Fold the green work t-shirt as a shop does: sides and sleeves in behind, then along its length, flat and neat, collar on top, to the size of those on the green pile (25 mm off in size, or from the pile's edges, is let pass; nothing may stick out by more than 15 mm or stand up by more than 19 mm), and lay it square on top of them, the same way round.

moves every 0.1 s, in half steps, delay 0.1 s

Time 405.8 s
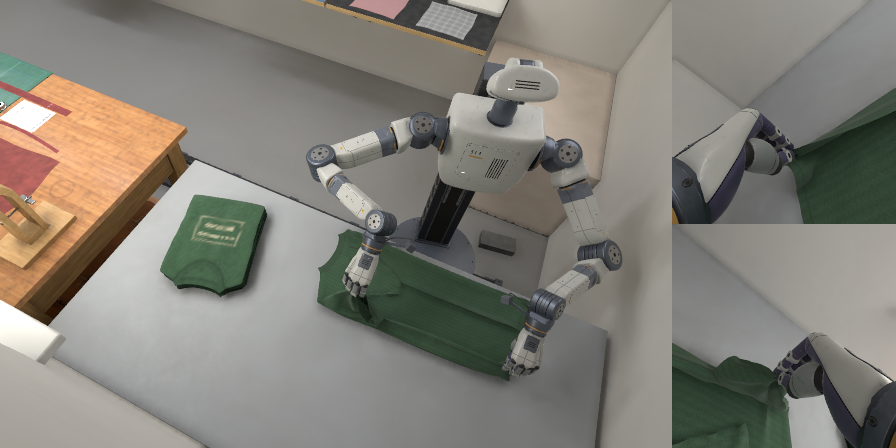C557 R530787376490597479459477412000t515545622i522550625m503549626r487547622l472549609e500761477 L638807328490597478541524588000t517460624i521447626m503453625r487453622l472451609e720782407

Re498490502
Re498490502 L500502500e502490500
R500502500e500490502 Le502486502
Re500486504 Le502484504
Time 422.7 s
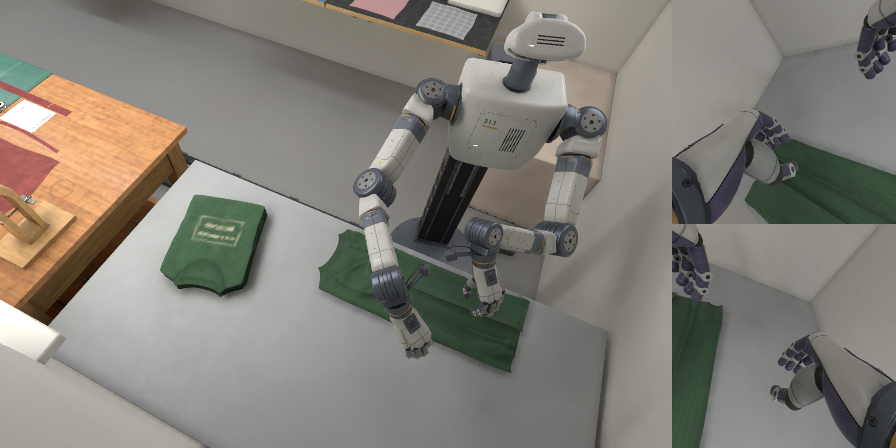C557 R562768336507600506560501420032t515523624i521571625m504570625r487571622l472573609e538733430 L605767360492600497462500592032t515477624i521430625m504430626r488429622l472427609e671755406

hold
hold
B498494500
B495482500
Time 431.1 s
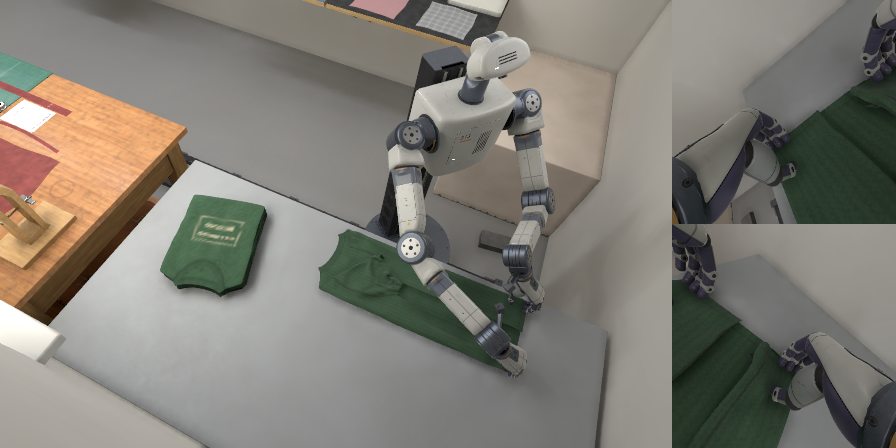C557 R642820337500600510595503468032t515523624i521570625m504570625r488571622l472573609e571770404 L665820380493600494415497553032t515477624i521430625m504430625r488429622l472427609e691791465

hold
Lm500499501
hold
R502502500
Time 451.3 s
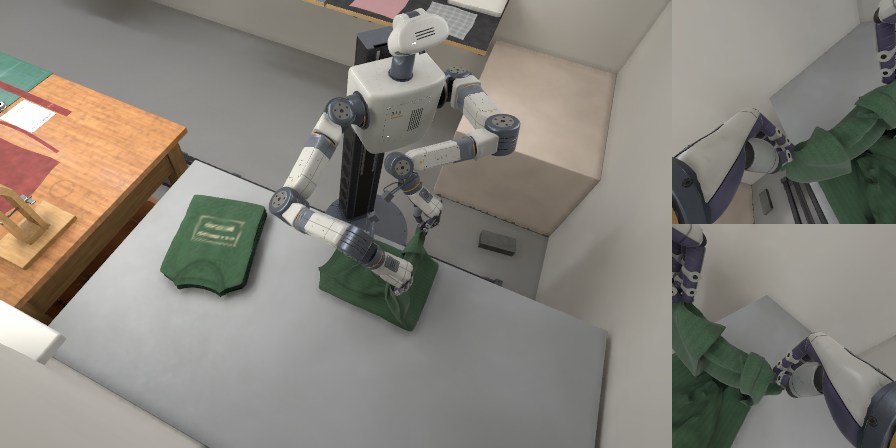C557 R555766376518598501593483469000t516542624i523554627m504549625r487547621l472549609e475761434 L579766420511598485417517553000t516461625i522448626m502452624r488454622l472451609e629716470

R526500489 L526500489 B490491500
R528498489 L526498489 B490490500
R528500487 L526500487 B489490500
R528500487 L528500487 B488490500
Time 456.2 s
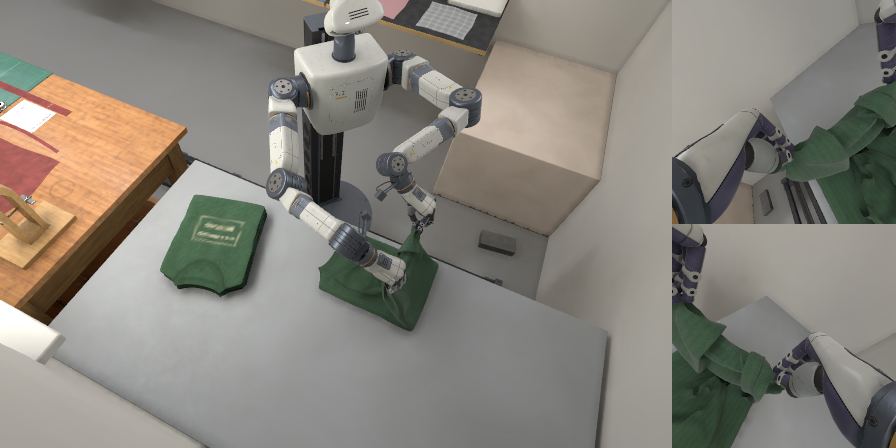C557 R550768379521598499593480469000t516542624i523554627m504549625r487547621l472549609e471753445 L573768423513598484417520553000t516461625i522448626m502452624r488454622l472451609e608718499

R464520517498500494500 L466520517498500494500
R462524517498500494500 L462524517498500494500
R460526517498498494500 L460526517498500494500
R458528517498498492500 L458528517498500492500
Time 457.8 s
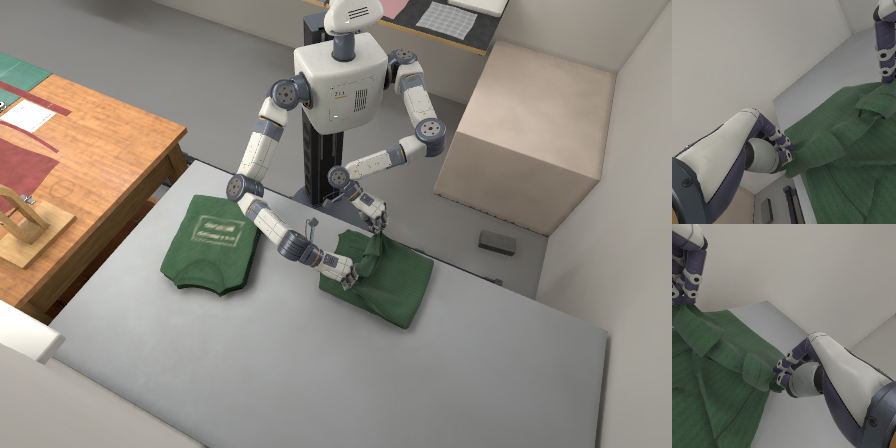C557 R522796392540591491587459472000t516542624i523554627m504549625r487547621l472549609e434782464 L545796436533591475423541550000t516461625i522447626m502452624r488454622l472451609e585743489

R482540509498498494500 L480540509496500494500e472516497
R484538508498500494500 L482538507496500494500e470516497
R486534506498500494500 L486534504498500496500
R488532506498500496500 L488532504500500496500
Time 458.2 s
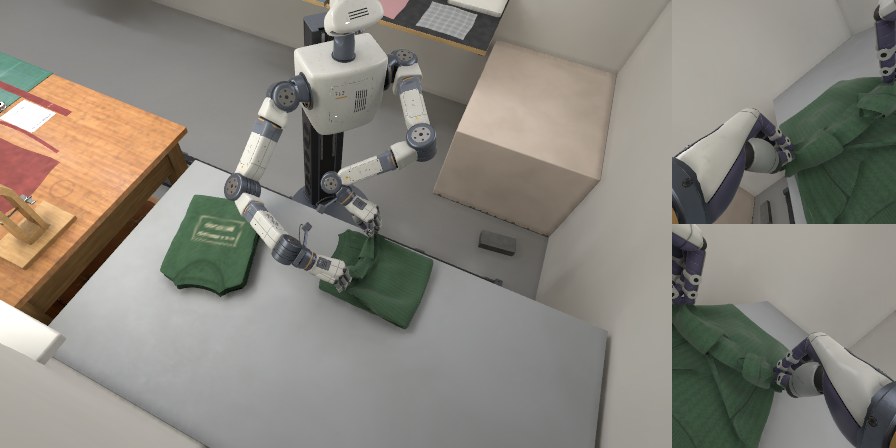C557 R519804393544589489585455473000t516542624i523554627m504549625r487547621l472549609e432787468 L542804437536589473425545549000t516461625i522447626m502452624r488454622l472451609e579746489

R492526504498500496500 L492526504500500496500
R496516502 L496516504
L498506502
R500500500
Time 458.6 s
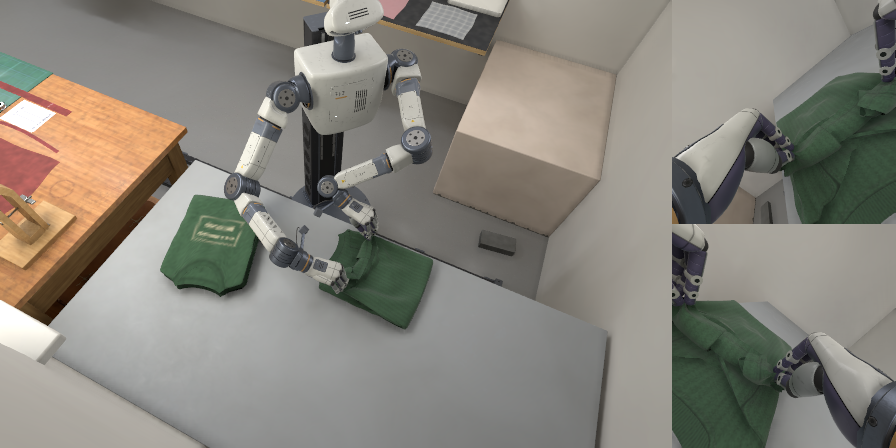C557 R518808394545588489584453474000t516542624i523554627m504549625r487547621l472549609e431788470 L541808438538589473426546549000t516461625i522447626m502452624r488454622l472451609e577749489

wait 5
R498504500500500502500 L498504500
R496510502500500504500 L494508502500500502500
R494514502502500504500 L492512502500500504500e502522504
R492514504502500506500 L492514502502498506500
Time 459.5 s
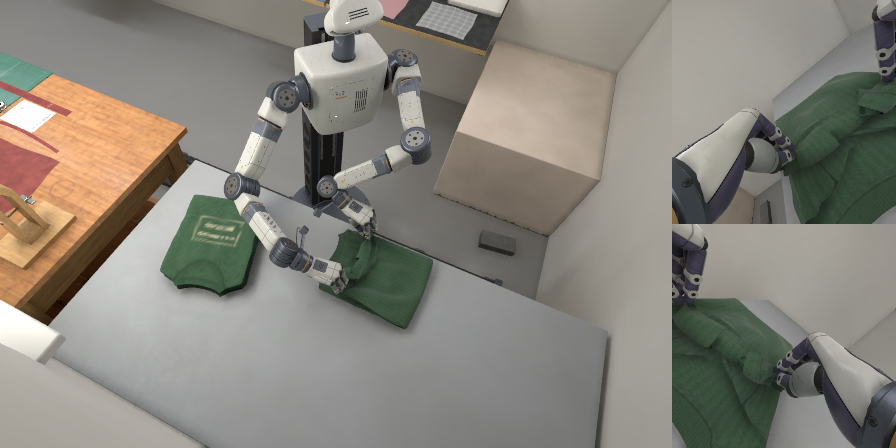C557 R517809394544589489585455474000t516542624i523554627m504549625r487547621l472549609e431788471 L540809438537589473425545549000t516461625i522447626m502452624r488454622l472451609e577751489

R492514504502500506500 L494516504502498506500
R494512504 L494512502
R496508502502500502500 L496506502500500502500
hold
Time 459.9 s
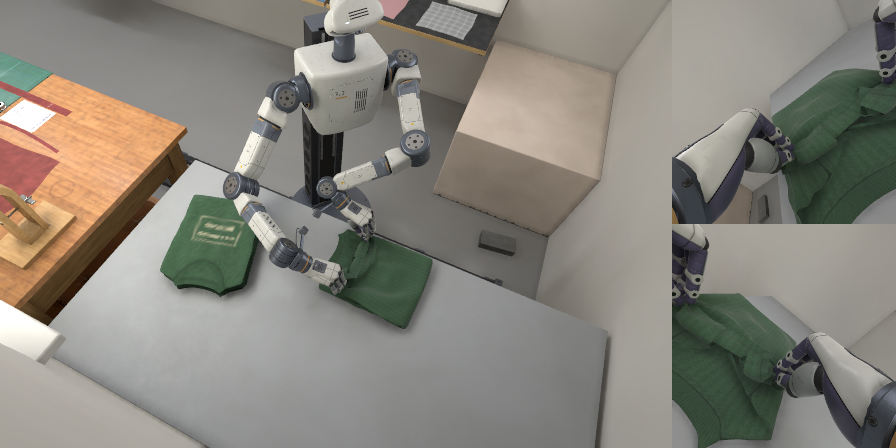C557 R516812395541591490587458473000t516542624i523554627m504549625r487547621l472549609e430788471 L539812438534590474424543548000t516461625i522447626m502452624r488454622l472451609e577753490

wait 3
L498500500
R498498500t504533482i495477489m501493495r500504501l499503501 Lt504463480i497522489m502506496r499496500l499497501
Rt501509495i497497497m500508499r499512501l498512502 L496500502t501488494i499501499m501493500r499484501l498487502
R496498502t499483500i499518500m500521500r499529502l499524501 L496498502t499515499i499482499m501476502r499474501l499475501
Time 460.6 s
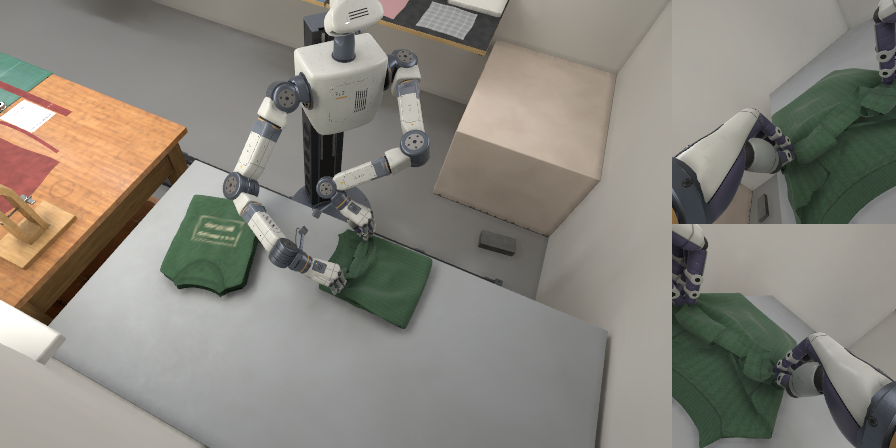C557 R515812395541591490587458473000t517543624i523555627m504551625r487551622l471553610e430788471 L538812439534590474424543548000t516460625i522446627m502450624r487449622l471447610e576753490

R494498502t498473501i499524500m500525501r499530501l501525499 L494496502t499524500i499477499m501475502r499475501l501475499
R492496502t499469501i498523498m500522500r501519499l502515499 L494496502502502500500t499528500i499477498m502480500r501487499
R494496502t499484500i499511498r501506498l502508499 L492496504t500515500i500488499m501490499r501492498l502492498
R494496504t500495500i499502499m500504500l501505499 L494498504t500504500r501496499e496492498
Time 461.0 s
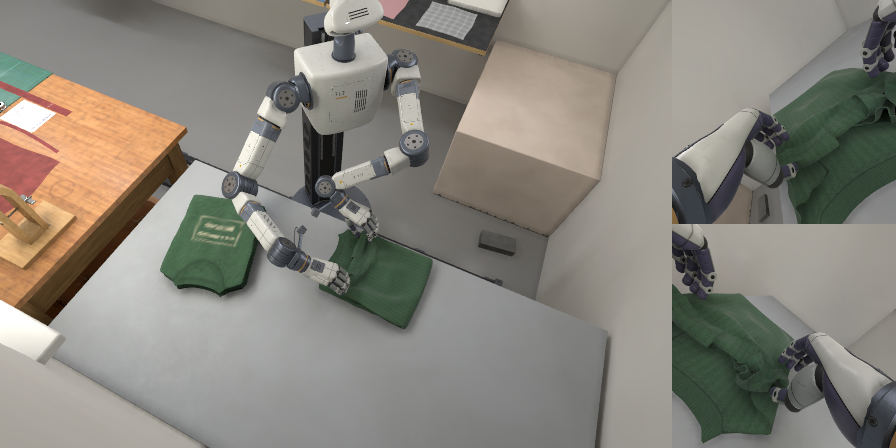C557 R514811395541591490587458473048t515515624i521579625m504578625r487578622l472576610e429788471 L537811439534591475424542549046t515484624i521423625m504424625r487426622l472422609e576753489

R494496504t500501500 L494498502500500502500i500500501e496492498
Rm500499500 L494498502l500499500e496492498
R496496500t500501500i500499500 L494496502
R498490500502498506500 L498490502502500504500
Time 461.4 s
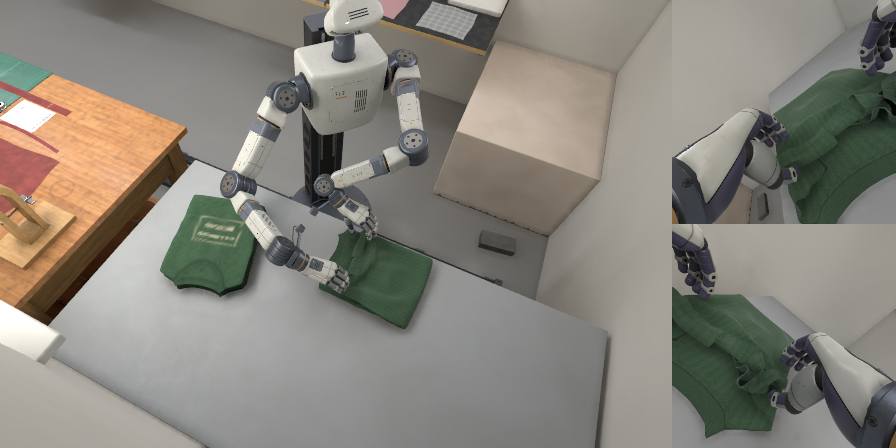C557 R513810396541591490587458473047t515516624i521578625m504578625r487578622l473580609e428788472 L536810440533591475424541549046t515484624i521422626m504422625r487422622l472420609e575752489

R498482500504500510500 L500482500504500510500
R498474500504500514500e493470478 L500474500506500514500e524496503
R498470502506500516500 L500470500508500516500e528498503
R498468500509500518500 L498468502508500516500e526498503
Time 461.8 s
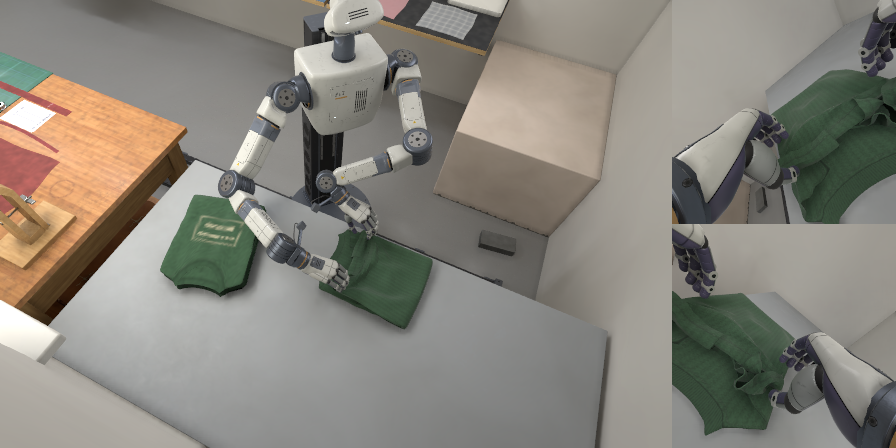C557 R512806396533594494590467472046t515516624i521578625m504577625r487578622l473580609e427782468 L535806440525594479420533551046t515484624i521423626m504422625r487422622l472420609e579751489

R500470500509500518500 L500470500508500516500e524500503
R500472500506500516500 L500474500506500516500
R500476500504500512500 L500478500504500514500
L498486500502500508500
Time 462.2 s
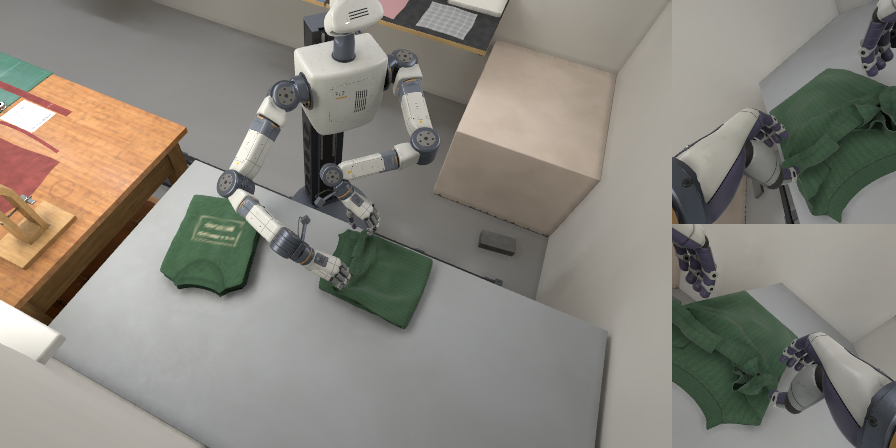C557 R512800396522597498593478470046t515516624i521577625m504577625r487578622l473580609e429777463 L535800440515598483418521552046t515484624i521423626m504422625r487422622l472420609e584750490

R500496502502500502500
R500500500 L500500500
hold
hold
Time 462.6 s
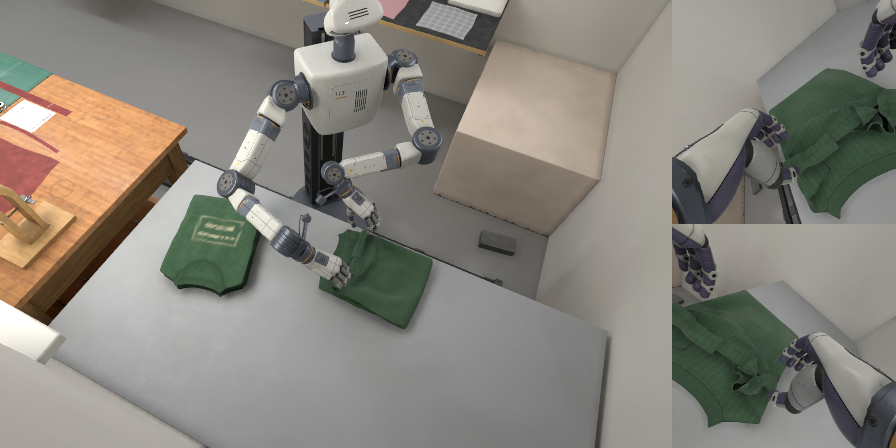C557 R512800396521598499593479470046t515516624i521577625m504577625r487578622l473580609e429777463 L535800440514598484417520552046t515484624i521423626m504422625r487422622l472420609e584750490

R502500500 L502500500
R504500498 L504500498 B498499500
R508500496 L508500496 B496497500
R514500494 L514500494 B495495500
R516500492 L516500492 B493493500
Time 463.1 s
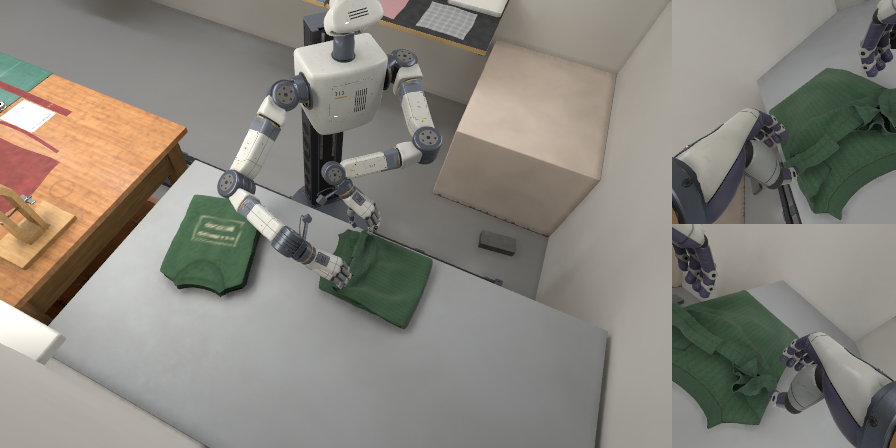C557 R512800396521598499593479470046t515516624i521577625m504577625r487578622l473580609e429777463 L535800440514598484417520552046t515484624i521423626m504422625r487422622l472420609e584750491

R522500489 L522500489 B491492500
R524500489 L526500489 B490491500
R526498489 L526500489 B489491500
R528500487 L528500487 B489490500
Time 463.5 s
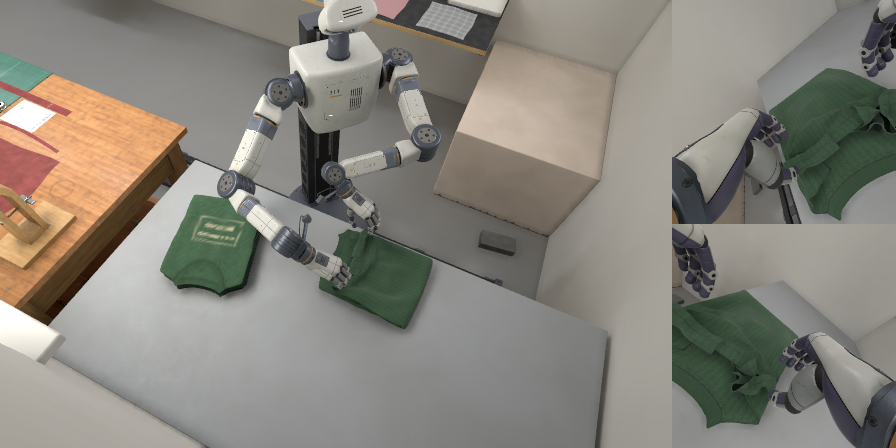C557 R512800396521598499593479470046t515516624i521577625m504577625r487578622l473580609e429777463 L535800440514598484417520552046t515484624i521423626m504422625r487422622l472420609e583750494

R530500487 L530500487 B489489500
R530502485 L530500485 B488490500
R530500487 L530500485 B488490500
R530496489 L528498489 B489490500
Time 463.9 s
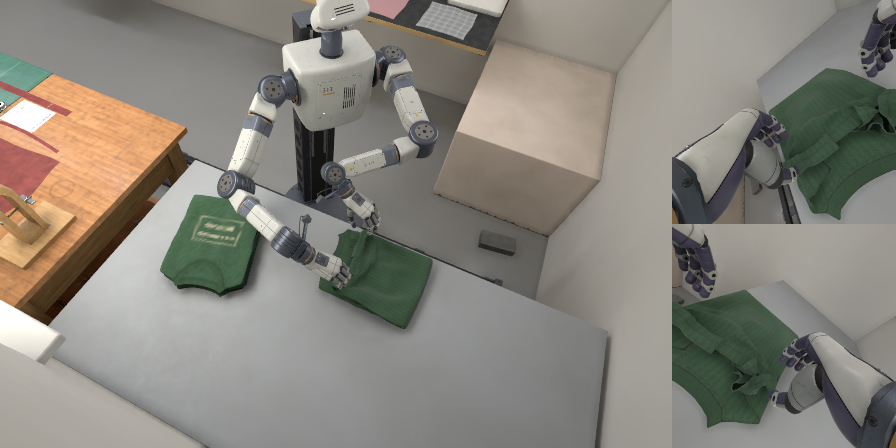C557 R512800396521598500593479470046t515516624i521577625m504577625r487578622l473580609e429777463 L535800440514598484417520552046t515484624i521423626m504422625r487422622l472420609e581749498

R526500487 L524500487 B490491500
R524502489 L524502487 B491492500
R518502489 L522500489 B492493500
R516500494 L516500494e510488502 B494494500
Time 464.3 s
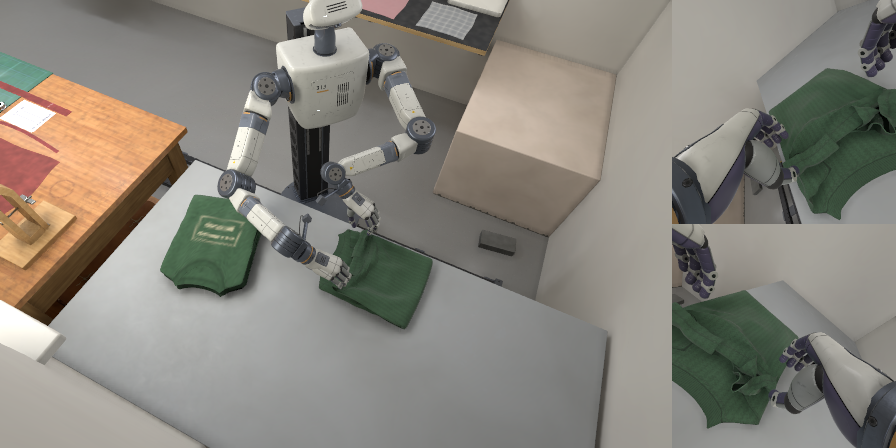C557 R512800396521598499593479470046t515516624i521577625m504577625r487578622l473580609e429776463 L535800440514598484417520552046t515484624i521423626m504422625r487422622l472420609e580749501

R512498496 L512500496500500500500e504492500 B496496500
B497498500
R504502498
hold
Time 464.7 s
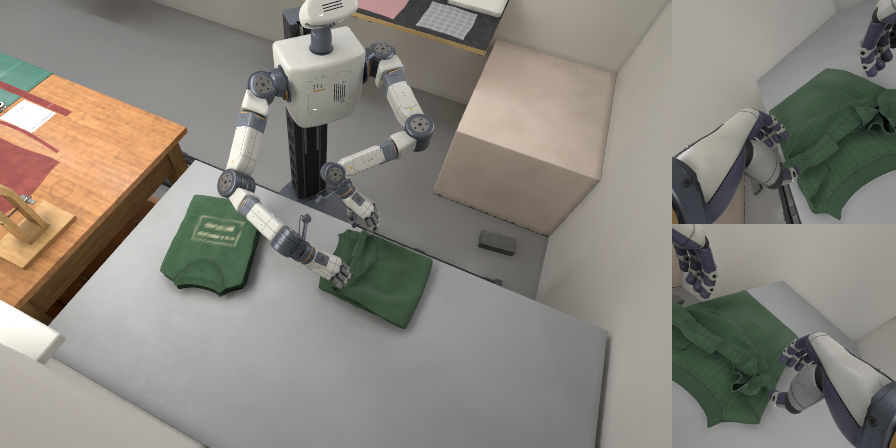C557 R512800396521598499593479470046t515516624i521577625m504577625r487578622l473580609e429776464 L535800440514598484417520552046t515484624i521423626m504422625r487422622l472420609e579748502

hold
hold
hold
R506500500502500504500t500496500i500504500m500504500r500504500l500504500 L506500498502500504500t500504500i500497500m500497501r500496500l500497500
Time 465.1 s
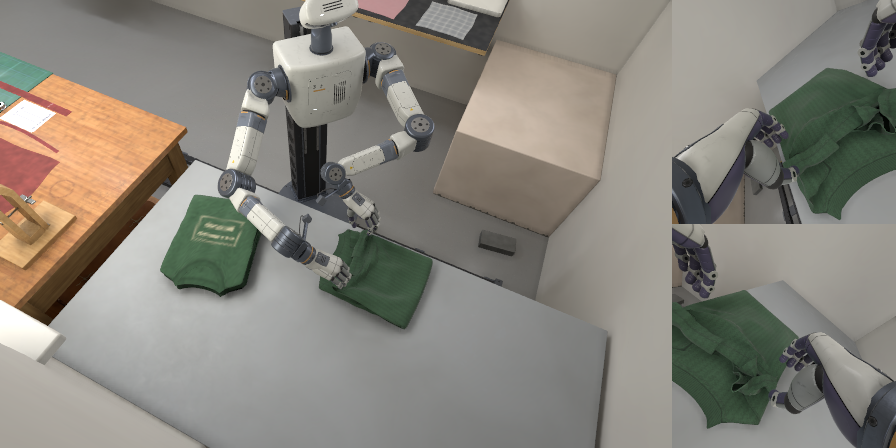C557 R512800396521598499593479470046t515516624i521577625m504577625r487578622l473580609e430776464 L535800440514598484417520552046t515484624i521423626m504422625r487422622l472420609e579748502

R512502498504500508500t500484500i500516500m500516500r500516500l500512499 L510502496502500508500t500515500i500485500m500485501r500484500l500489499
R520502495504500510500t500473499i500523500m500525500r500525500l500520495 L516504494504500510500t500527499i500473499m500475501r500478500l500480495
R524502493504500512500i500520500m500523500r500521500l500517494 L518506493506500512500t500524498i500476498m500476499r500476499l500482494
R526504493506500514500t500486498l500511495 L522504491506500514500m500485499r500485499
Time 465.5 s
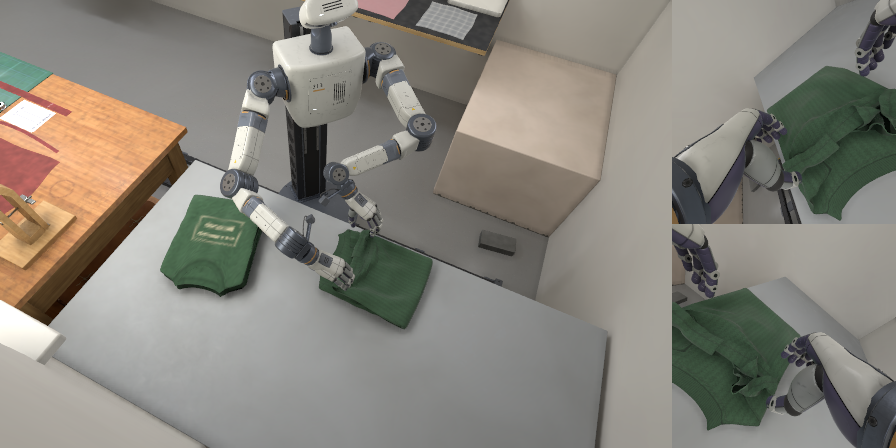C557 R514800396516599502594485470085t515496624i521597626m504597626r487598622l472596606e435773461 L537800440509599486416515553086t515503625i521401626m504403626r487404622l472405607e582748503

R526502493506500514500i500506499m500506500r500506499l499506497 L522504491506500514500l500495498
R528504495506500516500t500498500 L524506491506500514500
R528504493506500516500 L522506491506500516500
R528504493506500516500 L524506491506500516500l500499499
